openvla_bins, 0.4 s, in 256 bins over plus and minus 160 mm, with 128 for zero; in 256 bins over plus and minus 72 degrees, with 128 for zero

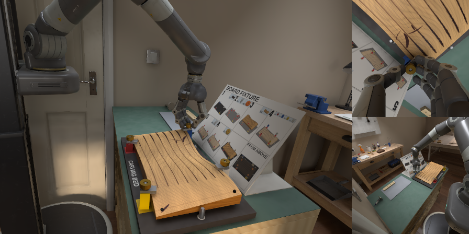R 58 24 897, -9 95 31, -88 -22 43, 23, tips 0 -23 175, 30 19 177, 0 23 178, -30 18 177. Base. Camera 407, 9 -94 -32

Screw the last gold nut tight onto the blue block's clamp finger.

128 128 128 122 195 150 11 128 133 127 128 125 127 128 124 127 128 125 127 128 128 128
